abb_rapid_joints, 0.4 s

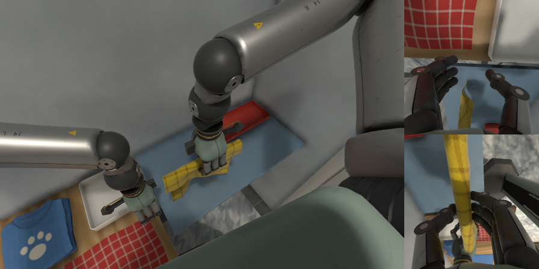R joints 118 36 -108 140 -72 14 5, 350 -141 245, 0 0 -100, -99 -14 0, 20, tips 0 -34 145, 23 4 146, 0 4 146, -23 4 146. L joints 96 17 -118 122 -65 -9 21, 365 64 89, 0 0 -100, 99 16 0, 50, tips 0 35 145, 23 -33 147, 0 -33 146, -23 -33 147. Torso joints 785. Base. Head -23 52. Camera 123 -30 705, 56 -24 -79, -39 -92 0
T_ROB_R: MoveAbsJ [118.0,36.0,-108.2,140.2,-72.0,13.5,4.5], vmax, fine, tool0;
T_ROB_R: g_MoveTo 20.0;
T_ROB_R: Set_thumb [0.0,-33.8,144.7];
T_ROB_R: Set_index [23.0,4.4,146.3];
T_ROB_R: Set_middle [0.0,3.9,146.2];
T_ROB_R: Set_ring [-23.0,3.8,146.4];
T_ROB_L: MoveAbsJ [96.3,17.4,-117.7,122.5,-65.0,-8.7,20.8], vmax, fine, tool0;
T_ROB_L: g_MoveTo 49.9;
T_ROB_L: Set_thumb [0.0,34.8,144.7];
T_ROB_L: Set_index [23.0,-32.7,146.8];
T_ROB_L: Set_middle [0.0,-32.8,146.4];
T_ROB_L: Set_ring [-23.0,-33.0,146.7];
Set_torso [785.4];
Set_base [0.0,0.0,0.0];
Set_head [-22.9,52.2];

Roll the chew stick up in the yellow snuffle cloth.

T_ROB_R: MoveAbsJ [118.5,36.2,-107.6,141.0,-72.1,14.4,5.3], vmax, fine, tool0;
T_ROB_R: g_MoveTo 5.2;
T_ROB_R: Set_thumb [0.0,-14.8,140.1];
T_ROB_R: Set_index [23.0,-3.9,142.3];
T_ROB_R: Set_middle [0.0,-4.4,142.3];
T_ROB_R: Set_ring [-23.0,-5.6,142.1];
T_ROB_L: g_MoveTo 50.1;
T_ROB_L: Set_thumb [0.0,34.5,145.4];
T_ROB_L: Set_index [23.0,-32.8,146.7];
T_ROB_L: Set_middle [0.0,-32.9,146.4];
T_ROB_L: Set_ring [-23.0,-33.2,146.7];
Set_base [-0.2,-0.2,0.0];
